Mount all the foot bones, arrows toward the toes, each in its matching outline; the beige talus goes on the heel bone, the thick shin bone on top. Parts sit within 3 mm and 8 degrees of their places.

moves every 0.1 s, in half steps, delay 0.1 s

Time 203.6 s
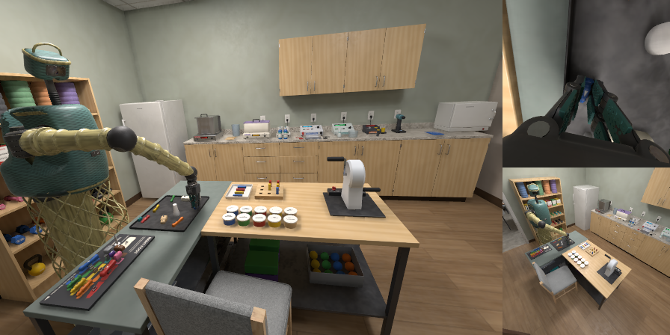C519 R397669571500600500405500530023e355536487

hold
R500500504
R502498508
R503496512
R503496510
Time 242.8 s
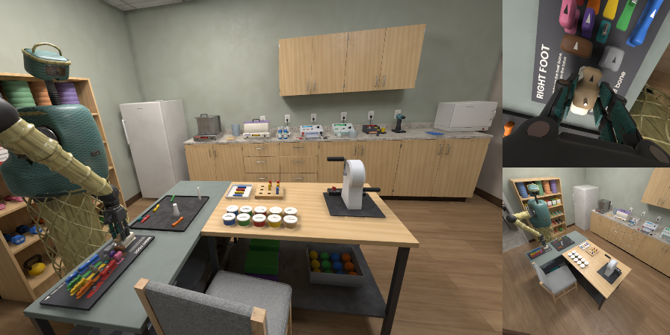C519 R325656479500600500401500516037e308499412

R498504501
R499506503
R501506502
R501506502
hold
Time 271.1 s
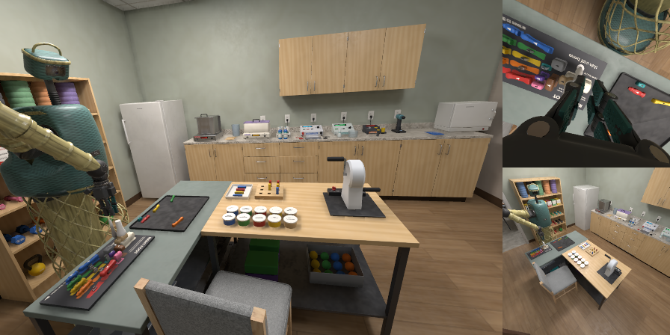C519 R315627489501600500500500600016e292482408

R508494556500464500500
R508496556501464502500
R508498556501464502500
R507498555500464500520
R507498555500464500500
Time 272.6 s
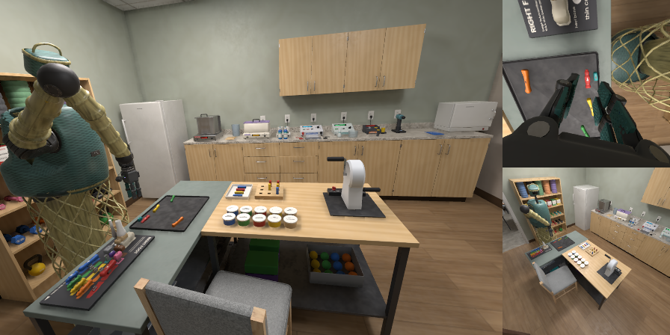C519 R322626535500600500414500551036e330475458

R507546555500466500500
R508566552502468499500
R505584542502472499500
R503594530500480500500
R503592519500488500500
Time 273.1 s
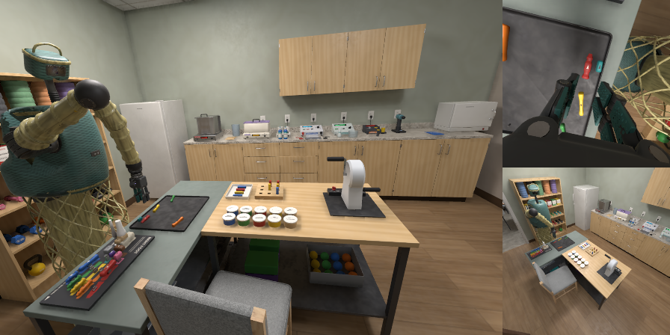C519 R323644548500600500403500524036e343488477

R503582510502494499500
R500562504502496499500
R498542501
R499526498
R500514500
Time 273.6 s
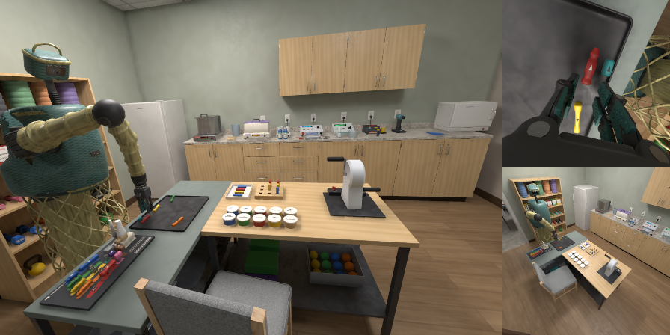C519 R324662550500600500402500519036e350507483

R500508500
hold
hold
hold
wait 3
R494490496
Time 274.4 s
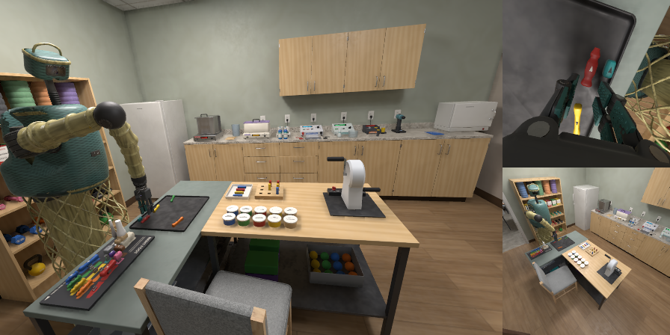C519 R324663550500600500402500519036e351509483

R488482490
R475482477500498500500
R461490466500496500484
R460496464
R467502469500498500500
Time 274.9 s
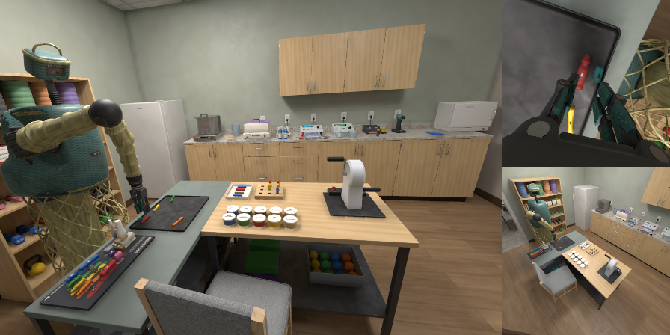C519 R318660545500600500402500517035e349507478

R476504478
R482506486
R489506492
R496506497500498500500
R500502500
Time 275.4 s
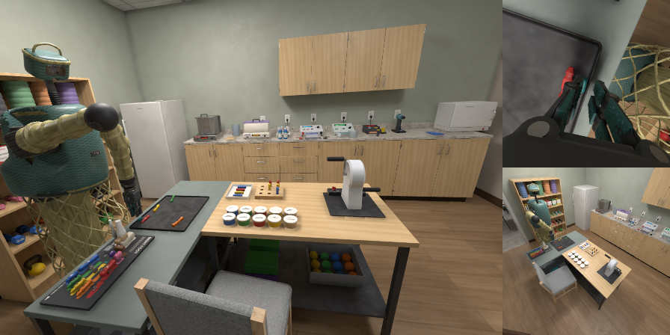C519 R312661540500600500401500516020e349510473

R500500500
hold
hold
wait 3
R501498502500498500500
R501498502500496500500
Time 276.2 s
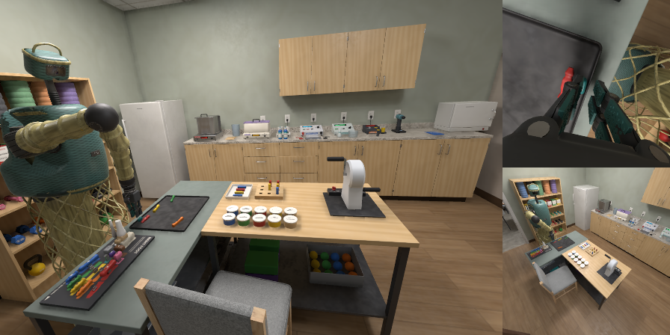C519 R312661539500600500401500515020e349511473

R501500502500496500500
hold
R500500500500498500500
hold
hold
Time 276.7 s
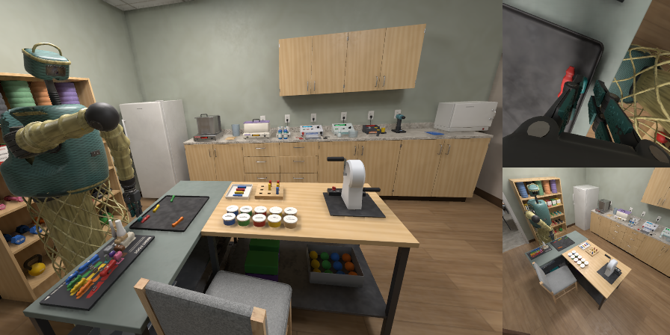C519 R312661540500600500401500512020e349510474

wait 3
R502500499
R504502500
R504506500
R504506500
R504506500
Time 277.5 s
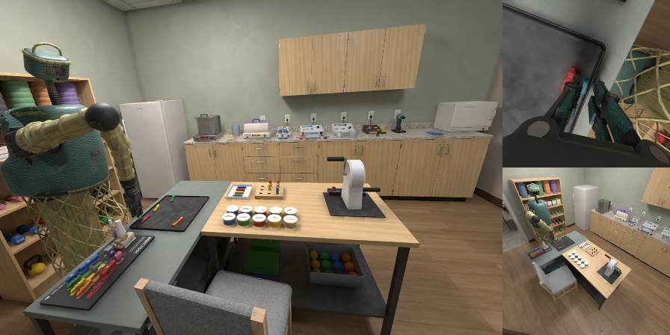C519 R313662540500600500401500512020e349510474

R504506500
R503506501
R501506502
R500508500
R500510500
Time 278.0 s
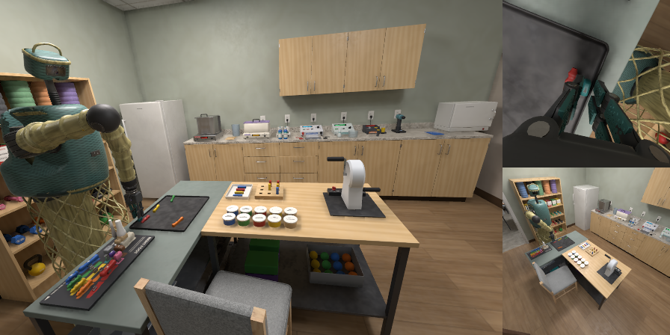C519 R314664540500600500401500512020e349511474

R500510500
R500508500
R500508500
R500508500
R500508500
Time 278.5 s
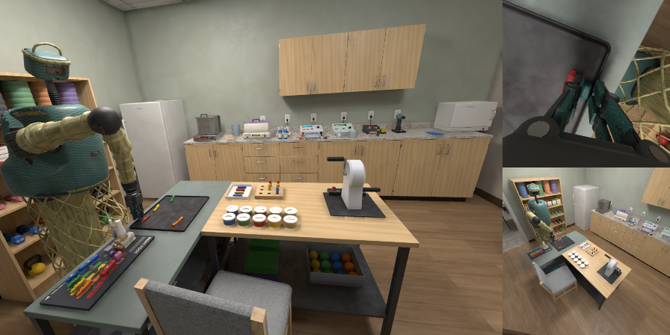C519 R314667539500600500401500513020e350514474

R498508501
R498508501
R501508502
R501508502
R500508500
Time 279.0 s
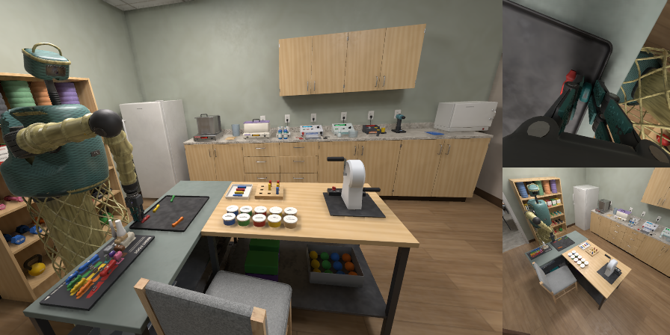C519 R314669540500600500401500512020e350517474

R500500500
hold
hold
hold
hold
hold
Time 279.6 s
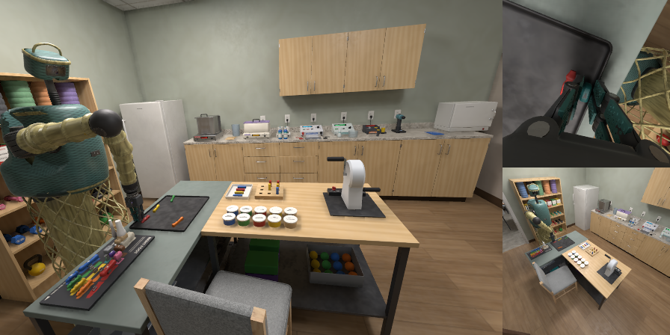C519 R314669539500600500401500512020e350517474

R500500500500498500487
hold
hold
hold
R498494501
R498484501
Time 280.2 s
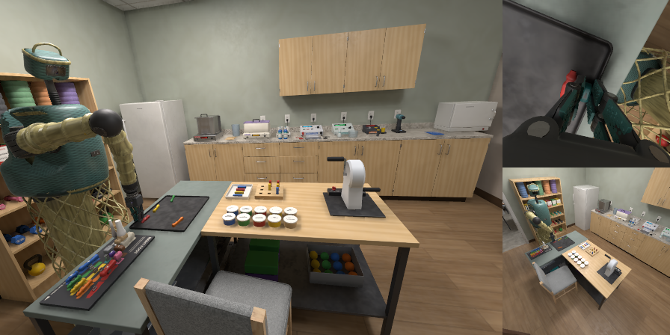C519 R314669539500600500401500512016e350516475

R501474502
R500466500
R500468500
R500476500
R500486500
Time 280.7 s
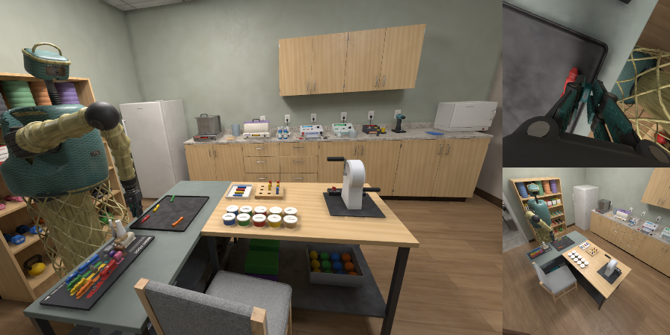C519 R314661540500600500401500512016e349509474

hold
hold
hold
R500482500
R499460498
R501436493
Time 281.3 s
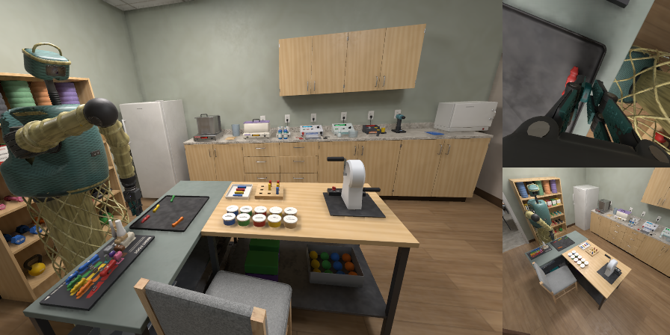C519 R314657539500600500401500512016e348505474

R500418487
R502408472498502501500
R503406456
R504416436
R507428419e418404438
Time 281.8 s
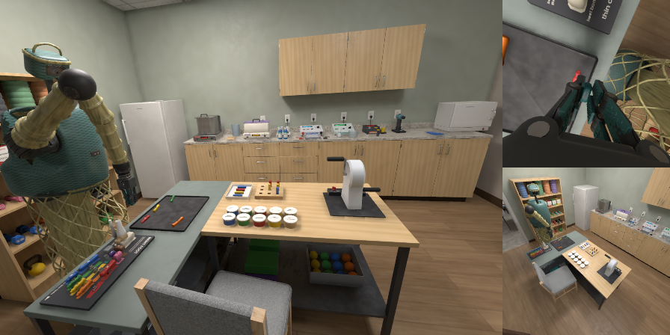C519 R315634531500600500401500512016e336479470

R510446406e418422429
R512464398498502501500e422438436
R512478394e428454440
R507486392498502501500
R506494390
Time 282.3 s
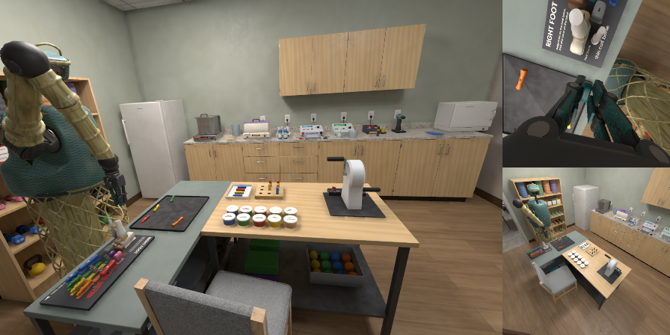C519 R317622505500600501401500513016e314459451

R507502387497502499500
R510508388
R511516390496502502500e462498459
R511530395496504502500e477514458
R511544399
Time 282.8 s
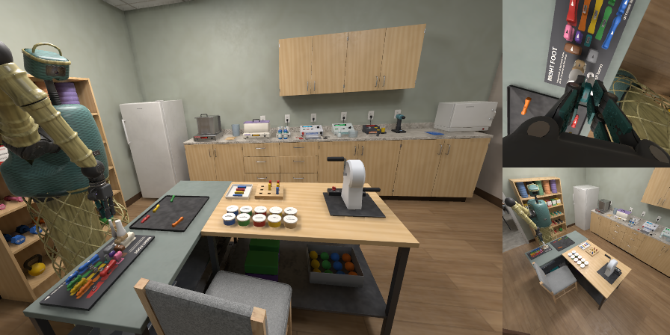C519 R319624475500600501401500515016e298455436

R509562409
R507578423
R506588444
R504590462e514598433
R501576479
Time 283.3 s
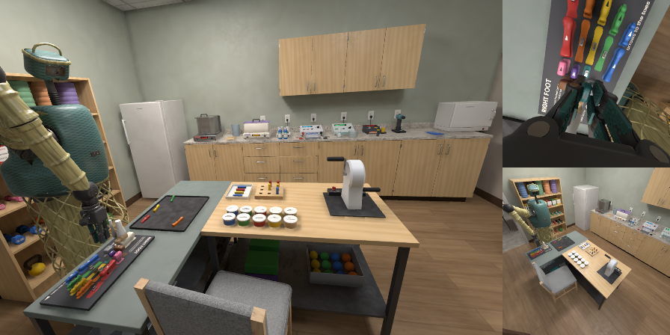C519 R320644454499600500401499516016e300470423

R500558491
R498538496499502498500
R498522501
hold
hold
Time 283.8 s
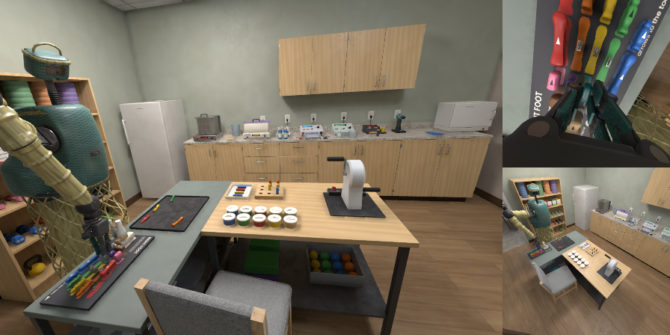C519 R320656452500600500401500517016e301486412

R501500502
hold
hold
hold
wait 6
R499504503
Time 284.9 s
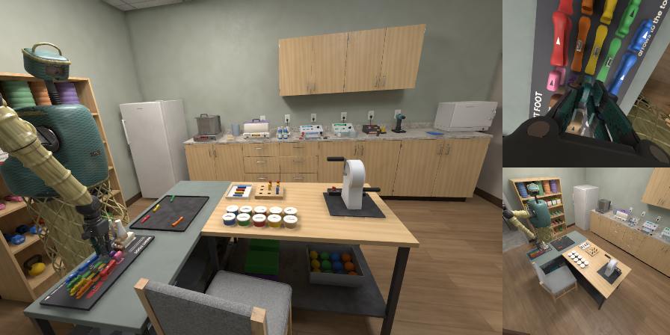C519 R320656452500600500401500517016e301487412

R499506503
R501506502
R500504500
R500504500
R501504502
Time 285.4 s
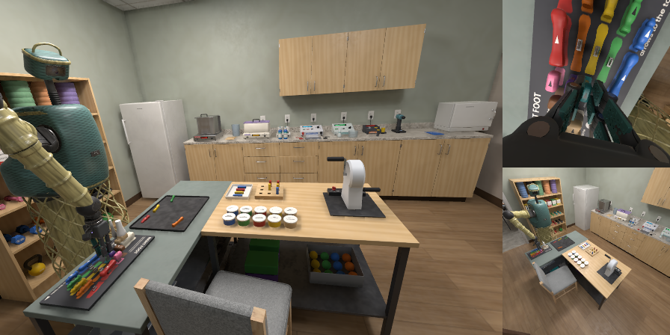C519 R320658452500600500401500517016e302489412

R499506503
R498506501
R500504500
R500506500
R501506502
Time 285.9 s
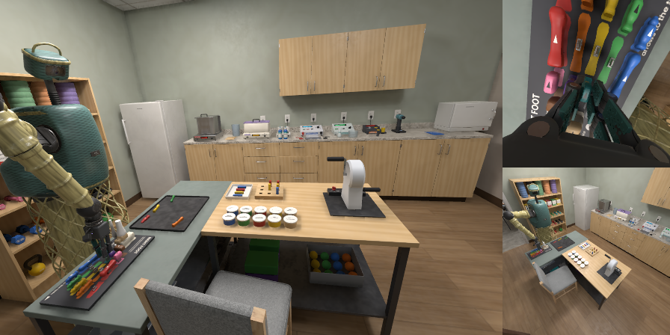C519 R320660452500600500401500517016e302490411

R501506502
R501506502
hold
R501500502
hold
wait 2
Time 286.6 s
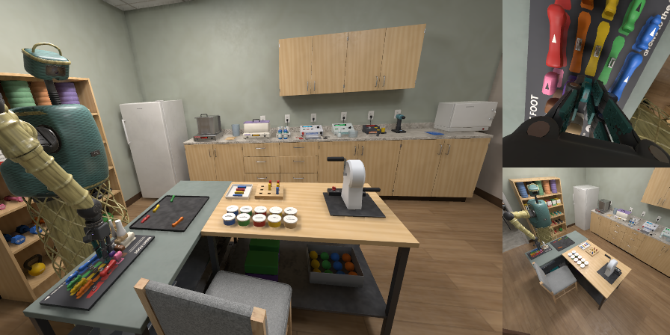C519 R320661452500600499401500517016e302492411

hold
hold
R501500502500500500510
R501500502500500500506
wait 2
R500496500
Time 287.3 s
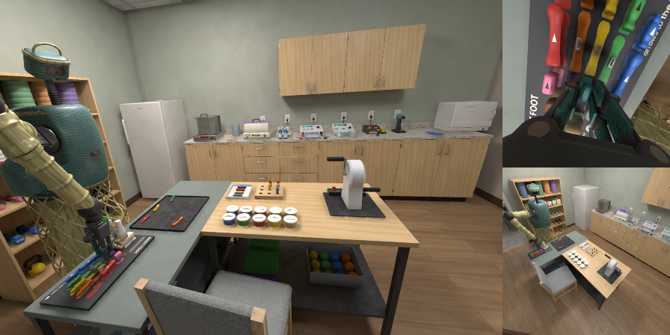C519 R320661453500600500401500517021e303492411

R500482500
R500464500
R500438504
R504416509
R510404515e498388577
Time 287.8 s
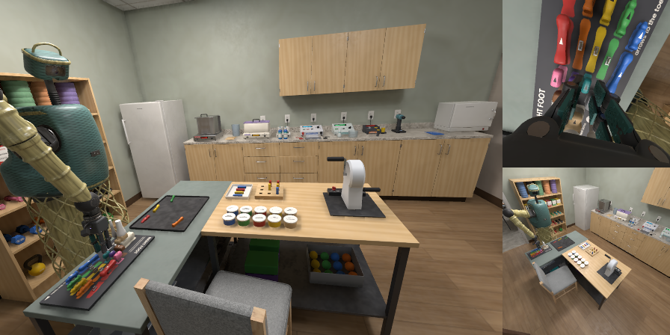C519 R321650453500600500401500517022e301483414

R517402525501502502500e501386598
R530410543501504502500e504402598
R544426558
R554454574500504500500
R560480582500506500510
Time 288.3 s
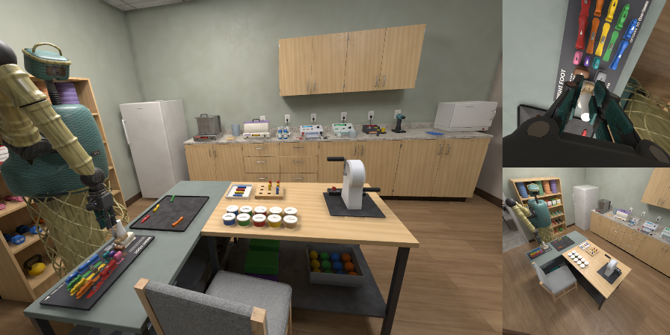C519 R329627464501600500402501519022e300456436

R565496586501506502500
R567500587500508500500e550516547
R566500588502508499500e551514553
R565498591502506499500
R566500588502506499500
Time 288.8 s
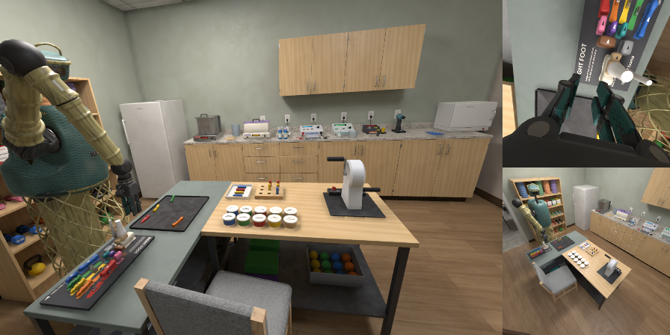C519 R347626487500600500403500526032e312458450

R566502585502506499500
R566500585502506499500e542522549
R565500586502506499500
R563506587499506498500
R561520584499506498500
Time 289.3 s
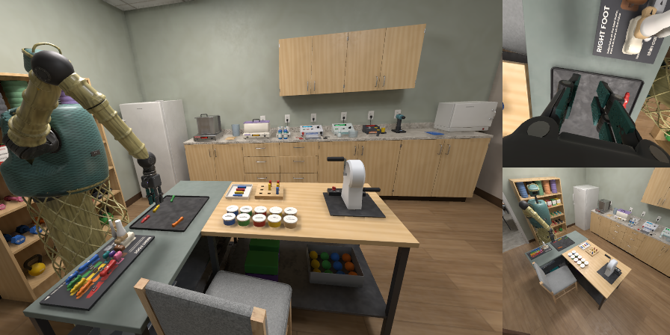C519 R366626511499600500405500531032e325464462

R555546571502504499500e551550559
R543572557502504499500
R531590540
R519598526501502497500
R511594513e540568545
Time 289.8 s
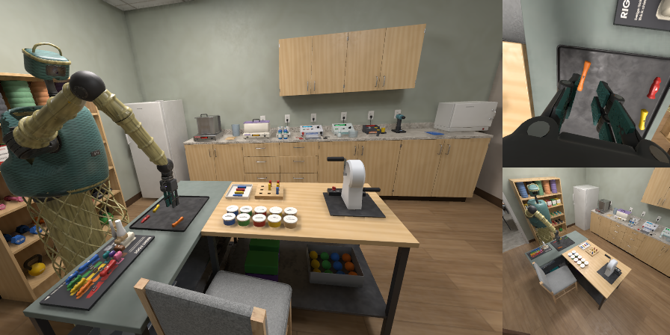C519 R378643527499600499406499535032e339480478

R505580506e531558540
R503558501e520542523
R499538498e512528516
R499522498e507514514
R499512498e504508509
